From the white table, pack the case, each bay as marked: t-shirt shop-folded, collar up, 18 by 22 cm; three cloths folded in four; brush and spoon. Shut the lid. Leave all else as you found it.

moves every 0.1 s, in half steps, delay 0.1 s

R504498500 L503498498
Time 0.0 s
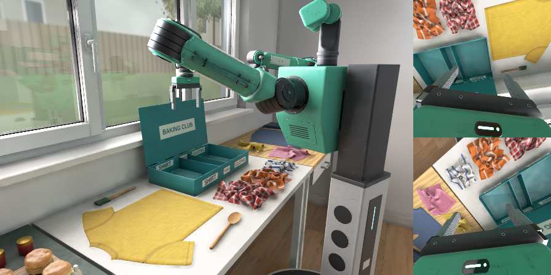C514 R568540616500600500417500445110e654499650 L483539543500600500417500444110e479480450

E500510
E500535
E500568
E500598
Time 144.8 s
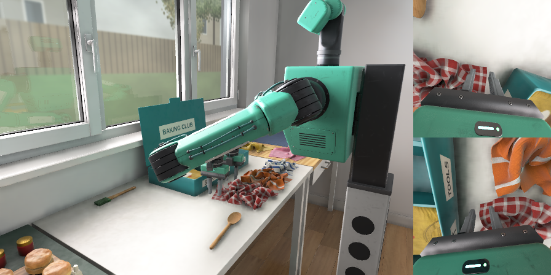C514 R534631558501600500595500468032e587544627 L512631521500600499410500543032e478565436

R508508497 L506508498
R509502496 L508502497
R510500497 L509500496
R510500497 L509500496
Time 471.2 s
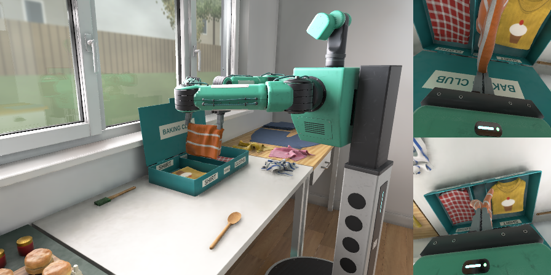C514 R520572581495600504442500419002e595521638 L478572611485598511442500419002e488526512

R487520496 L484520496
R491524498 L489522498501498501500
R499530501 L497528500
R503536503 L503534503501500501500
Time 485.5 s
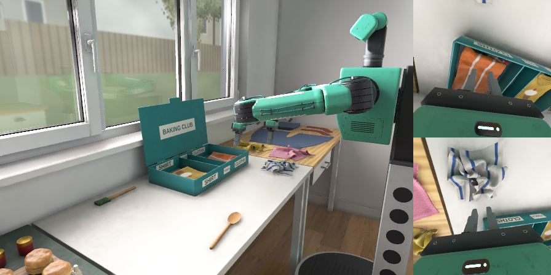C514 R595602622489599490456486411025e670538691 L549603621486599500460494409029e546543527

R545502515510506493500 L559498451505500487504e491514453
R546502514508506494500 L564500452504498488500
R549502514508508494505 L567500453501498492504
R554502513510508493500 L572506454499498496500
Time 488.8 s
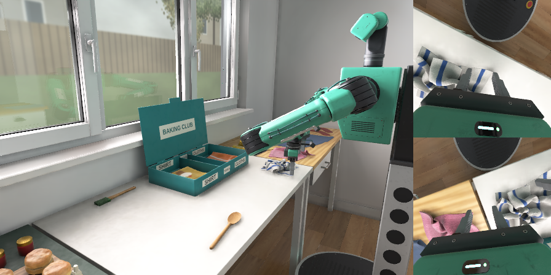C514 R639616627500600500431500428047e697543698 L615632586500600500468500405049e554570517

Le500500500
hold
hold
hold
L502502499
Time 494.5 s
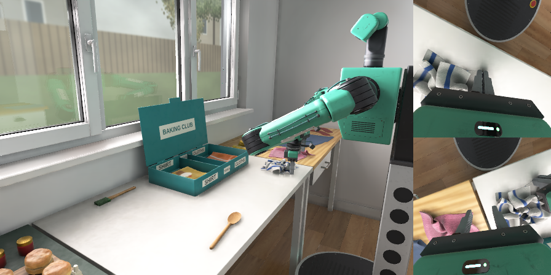C514 R640616627500600500431500428047e697543698 L616634591500600500468500405003e556572522

hold
hold
hold
hold
hold
hold
hold
hold
hold
L500504497
hold
L500506497
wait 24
L500496497
L500492497502502499500
L500488497
L498484494500502500500
L497482492500504500500
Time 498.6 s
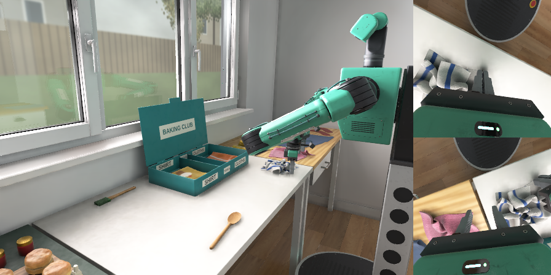C514 R639616627500600500431500428047e697543698 L616633591500600500467500405003e555571521

L496484491501504502500
L492484486500506500500
L489484478500508500500
L485486472500508500500
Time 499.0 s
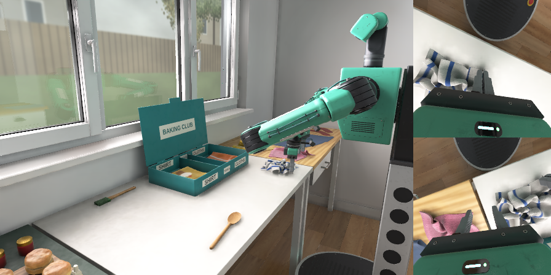C514 R639616627500600500431500428047e697543698 L615629589500600500464500407003e554569520

L482488468500508500500
L481490467500510500500
L483492466500510500500
L483496466500508500500e487482465
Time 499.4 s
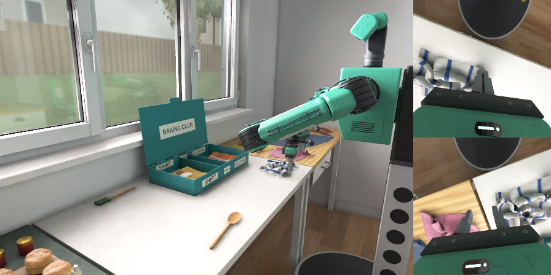C514 R639616627500600500431500428047e697543698 L611626582500600500457500410003e550565511

L484498467500506500500e489482466
L485498472500506500500
L486498473500508500500
L487498475
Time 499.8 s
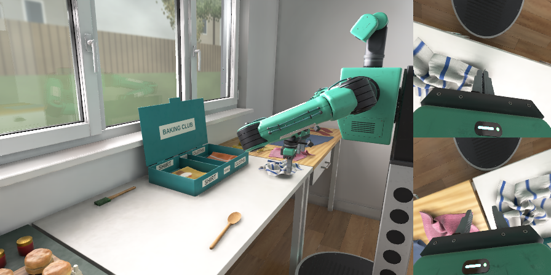C514 R639616627500600500431500428047e697543698 L607626576500600500452500412003e548562503

L489498478500504500500
L492498481500504500500
L493498483500504500500
L494500485500504500500
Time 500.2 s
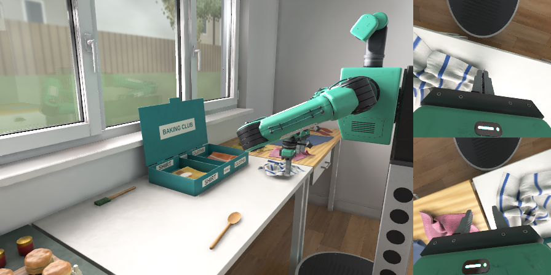C514 R639616627500600500431500428047e697543698 L605626571500600500449500414003e547561498

L495500486
L497500492500502500500
hold
L502498499
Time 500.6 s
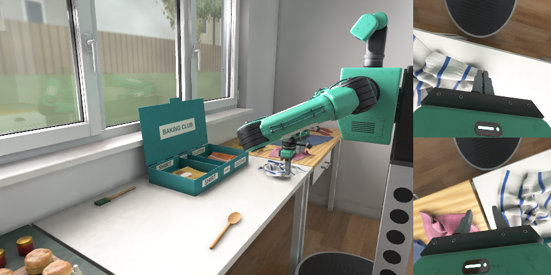C514 R639616627500600500431500428047e697543698 L603626569501600500448501415003e547560496

hold
R500500497500502500500
R498500484500506500500
R496502471501510502500
R494504457501516502500
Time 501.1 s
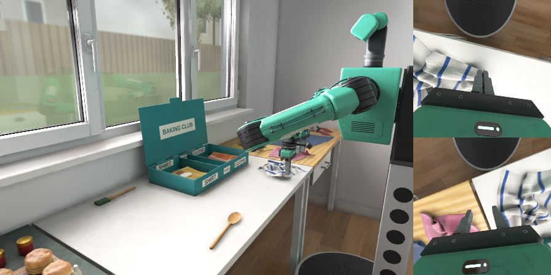C514 R639616625500600500429500430047e694545697 L604626569501600500448500415003e547560496

R493508449500522500500
R490512441500526500500
R489518436500528500500
R492522440500530500500e445540468
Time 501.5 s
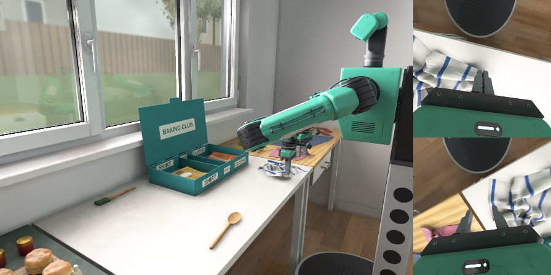C514 R637618614500600500418500443047e683553692 L603626569501600500448500415003e547560496

R491524445500530500500
R492524454500526500500
R493524466501522502500
R495522476500518500500
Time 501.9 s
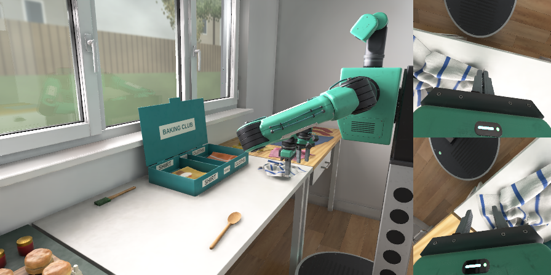C514 R635624603500600500408500461047e674562685 L603626569501600500448501415003e547560496

R497518482500514500500
R500508490
hold
hold
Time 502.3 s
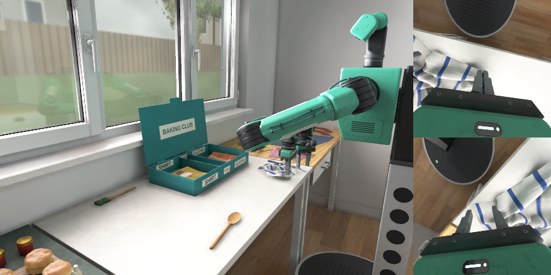C514 R634627600500600500405500469047e673565683 L603626569501600500448501415003e547560496

R502504499
R502512499498502501500
R502518496
R505520497
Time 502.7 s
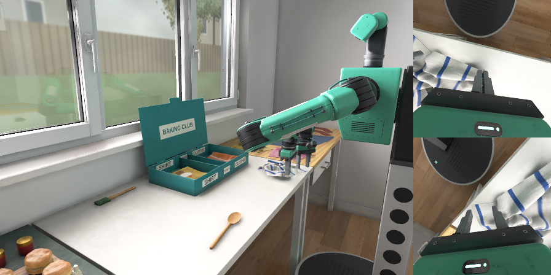C514 R634630600500600500405500470047e674566683 L603626569501600500448501415003e547560496

R502518496
R502512496
R503506498500502500500
hold
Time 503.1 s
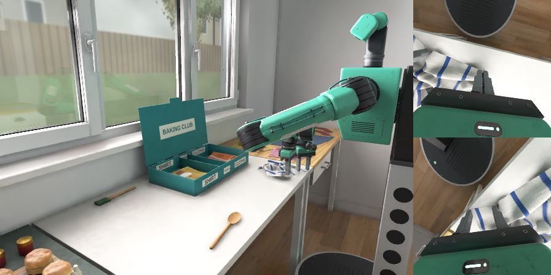C514 R634633599500600500404500470047e675568682 L603626569501600500448501415003e547560496

hold
R500498500
hold
R499500498
R496502498501498502500
hold
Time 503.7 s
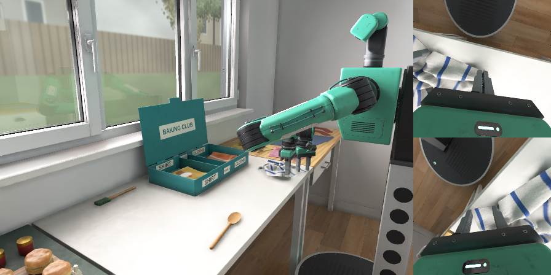C514 R634633599500600500405500470047e674568682 L603626569501600500448501415003e547560496

hold
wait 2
R502502499
R502504499
R502506499
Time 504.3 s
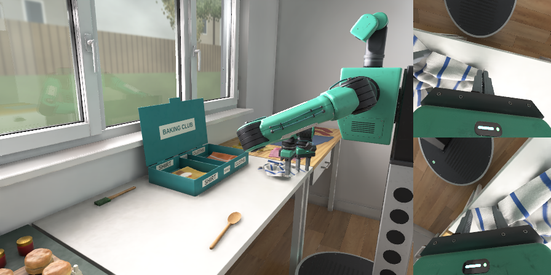C514 R634634599499600500405499470047e674569682 L603626569501600500448501415003e547560496

R503506500
R503506500
hold
hold
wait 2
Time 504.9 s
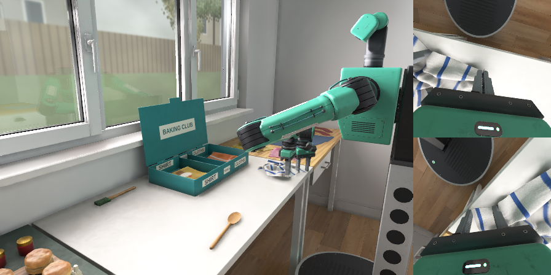C514 R634634599499600500405499470047e675569682 L603626569501600500448501415003e547560496

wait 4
R502504499500500500494
R499504498
R499506498500500500497
R497506500
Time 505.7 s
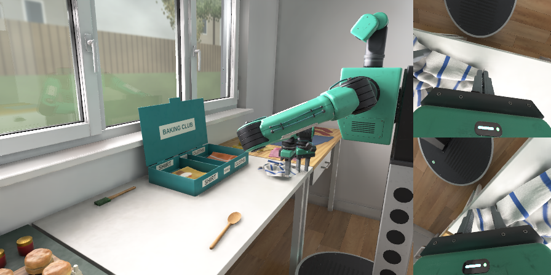C514 R633634599499600500405499470039e674569682 L604626569501600500448501415003e547560496

R496504498500500500495
R496504498
R496506498500500500497
hold
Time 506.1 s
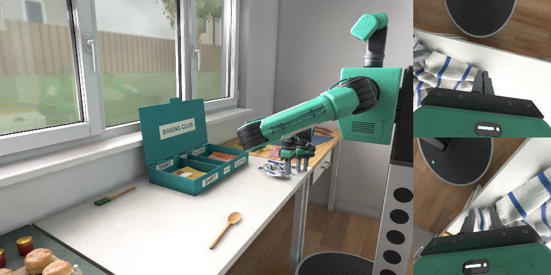C514 R632634598499600500405499470031e674569681 L603626569501600500448501415003e547560496

R497504500500500500495
R496504498
R496504498500500500497
R496506498
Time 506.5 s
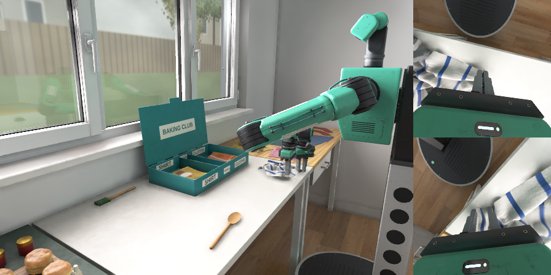C514 R631634598499600500405499470023e673569681 L603626569501600500448501415003e547560496

R497506500500500500495
R497504500
R496504498500500500496
R496506498
